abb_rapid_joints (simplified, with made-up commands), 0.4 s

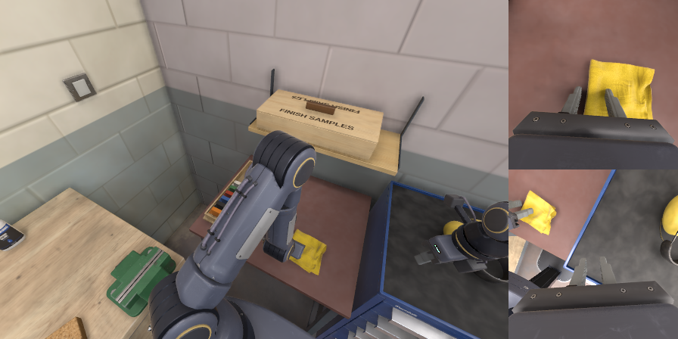R joints 14 14 17 107 -23 54 -21, 438 -234 252, 14 10 -99, 57 -82 0, 24. L joints -28 60 -18 128 15 -35 0, 435 91 17, 55 -8 -83, -6 -100 6, 44. Torso joints 579. Base. Camera 43 38 776, 62 34 -70, 48 -88 0
T_ROB_R: MoveAbsJ [14.0,13.6,17.2,107.4,-23.1,54.1,-20.8], v10, fine, tool0;
T_ROB_R: g_MoveTo 23.6;
T_ROB_L: MoveAbsJ [-28.2,60.3,-17.7,127.6,15.2,-34.7,-0.3], v10, fine, tool0;
T_ROB_L: g_MoveTo 43.7;
Set_torso [579.0];
Set_base [0.0,0.0,0.0];

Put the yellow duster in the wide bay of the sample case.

T_ROB_R: MoveAbsJ [14.0,13.6,17.2,107.2,-23.1,54.3,-20.8], v10, fine, tool0;
T_ROB_L: MoveAbsJ [-27.8,60.7,-17.7,127.3,14.9,-34.4,-0.3], v10, fine, tool0;
T_ROB_L: g_MoveTo 0.0;
